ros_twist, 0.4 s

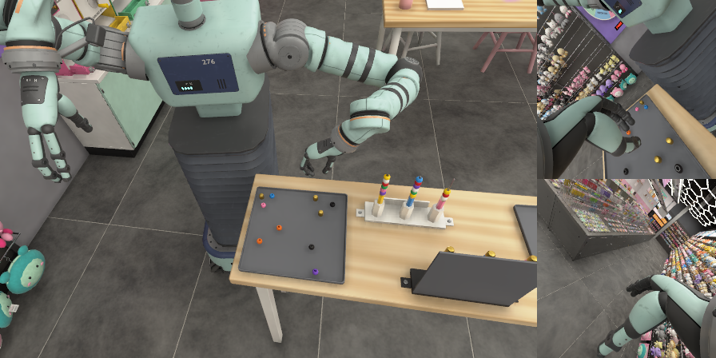R 527 -84 1250, 0 0 -100, 100 0 0, 81, tips 13 -10 103, 18 89 104, 3 90 105. L 337 299 950, 0 1 -100, 0 100 1, 18, tips 12 -24 104, 20 -55 105, 5 -55 105. Base. Camera 866 248 1592, -62 -9 -78, -3 100 -9

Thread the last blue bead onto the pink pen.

right_twist: {linear: {x: 0.000, y: 0.000, z: 0.000}, angular: {x: 0.00, y: 0.00, z: 0.00}}
right_gripper: {position: 0.081}
right_thumb: {thumb_x: 0.000, thumb_y: 0.000, thumb_z: 0.000}
right_index: {index_x: 0.000, index_y: 0.000, index_z: 0.000}
right_middle: {middle_x: 0.000, middle_y: 0.000, middle_z: 0.000}
left_twist: {linear: {x: -0.018, y: -0.093, z: -0.054}, angular: {x: 0.00, y: 0.00, z: -0.72}}
left_gripper: {position: 0.019}
left_thumb: {thumb_x: 0.000, thumb_y: 0.000, thumb_z: 0.000}
left_index: {index_x: 0.000, index_y: 0.000, index_z: 0.000}
left_middle: {middle_x: 0.000, middle_y: 0.000, middle_z: 0.000}
cmd_vel: {linear: {x: 0.000, y: 0.000}, angular: {z: 0.000}}
